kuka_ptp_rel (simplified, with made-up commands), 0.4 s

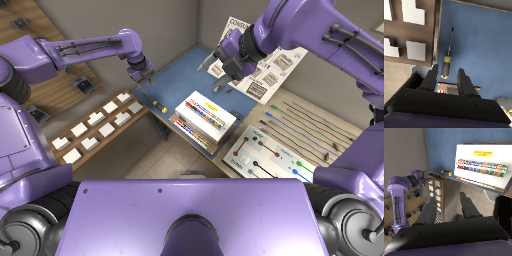R joints 105 54 105 123 -48 -83 -57, 421 -55 341, 25 56 -79, -34 -72 -61, 56. L joints 118 35 52 85 -40 -85 -70, 572 213 138, 0 0 -100, 73 -68 0, 46. Torso joints 772. Base. Head 0 64. Camera 112 0 616, 44 0 -90, -1 -100 0

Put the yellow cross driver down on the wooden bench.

END
